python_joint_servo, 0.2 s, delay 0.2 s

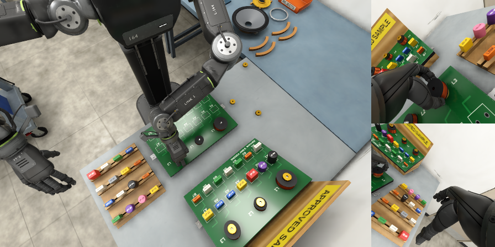R joints 24 101 -20 115 -89 54 -164, 455 -411 245, 0 0 -100, 99 14 0, 81, tips 13 -10 103, 18 89 104, 3 90 105, -11 90 102, -24 88 86. L joints 76 -4 -100 74 41 -76 92, 538 -124 39, -1 1 -100, -100 -4 0, 40, tips 14 -12 104, 21 -64 105, 6 -65 105, -8 -36 47, -19 -35 42. Torso joints 742. Base. Camera 658 -136 702, -32 15 -94, 48 88 -2
right.servo_j([0.418, 1.762, -0.348, 2.014, -1.552, 0.936, -2.859])
right.gripper.move(0.081)
right.move_thumb(0.013, -0.010, 0.103)
right.move_index(0.018, 0.089, 0.104)
right.move_middle(0.003, 0.090, 0.105)
right.move_ring(-0.011, 0.090, 0.102)
right.move_little(-0.024, 0.088, 0.086)
left.servo_j([1.323, -0.072, -1.741, 1.289, 0.710, -1.333, 1.599])
left.gripper.move(0.040)
left.move_thumb(0.014, -0.012, 0.104)
left.move_index(0.021, -0.064, 0.105)
left.move_middle(0.006, -0.065, 0.105)
left.move_ring(-0.008, -0.036, 0.047)
left.move_little(-0.019, -0.035, 0.042)
torso.move(0.742)
base.move(0.000, 0.000, 0.000)

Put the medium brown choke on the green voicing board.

right.servo_j([0.419, 1.763, -0.347, 2.014, -1.551, 0.937, -2.859])
left.servo_j([1.291, -0.076, -1.739, 1.267, 0.680, -1.320, 1.596])
left.gripper.move(0.025)
left.move_thumb(0.016, -0.041, 0.097)
left.move_index(0.019, -0.050, 0.102)
left.move_middle(0.005, -0.051, 0.101)
left.move_ring(-0.008, -0.035, 0.047)
left.move_little(-0.018, -0.035, 0.043)
